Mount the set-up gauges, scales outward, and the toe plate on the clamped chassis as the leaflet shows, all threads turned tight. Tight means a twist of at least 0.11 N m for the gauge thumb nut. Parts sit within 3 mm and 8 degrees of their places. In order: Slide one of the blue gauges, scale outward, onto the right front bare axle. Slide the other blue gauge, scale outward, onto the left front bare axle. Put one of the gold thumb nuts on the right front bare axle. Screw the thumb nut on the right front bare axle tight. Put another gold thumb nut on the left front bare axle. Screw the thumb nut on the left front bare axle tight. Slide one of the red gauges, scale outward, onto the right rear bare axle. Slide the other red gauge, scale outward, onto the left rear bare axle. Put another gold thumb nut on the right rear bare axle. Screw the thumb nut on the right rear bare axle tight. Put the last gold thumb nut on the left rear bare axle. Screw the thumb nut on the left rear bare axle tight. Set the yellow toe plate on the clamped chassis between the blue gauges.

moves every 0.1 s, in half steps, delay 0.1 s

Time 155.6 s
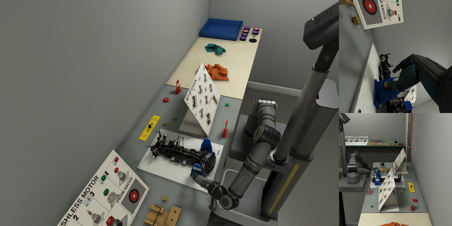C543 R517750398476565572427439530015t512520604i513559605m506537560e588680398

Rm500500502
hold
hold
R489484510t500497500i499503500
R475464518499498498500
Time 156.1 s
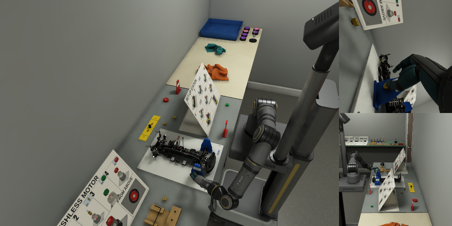C543 R517749397476564573427439530017t512519604i513559605m506537562e588680398

R453434531501498497500
R436410543502496495500i500501500
R425392553503494492500
R423388561503494492500
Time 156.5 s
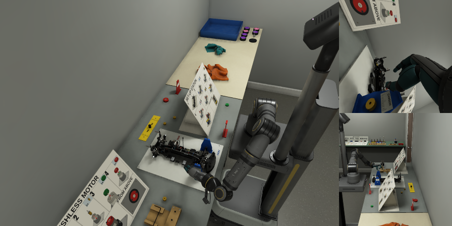C543 R508737403476564573425440528021t512516604i512562605m506537562e587672401

R421394566505494491500
R420408573505492491500
R414436589506490488500
R410462604507490486500
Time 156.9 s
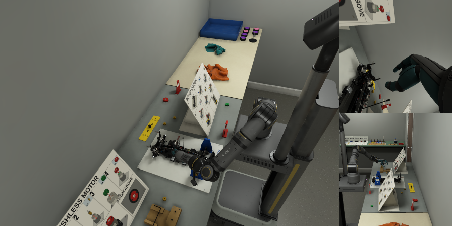C543 R494719414477564573420444523021t512516604i512562605m506537562e584660409

R412484617507490481500
R417492623506490480500
R427496632508488479500
R436496636507488477500
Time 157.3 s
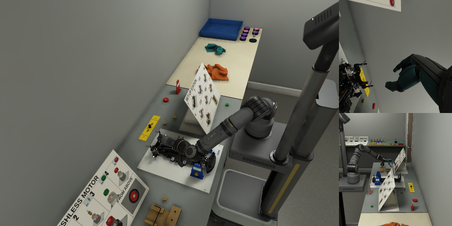C543 R478716435480563575413453516021t512516604i512562605m506537562e577656417

R449500641506488475500
R460502645506488475500
R474506647505488473500
R487512646504488471500
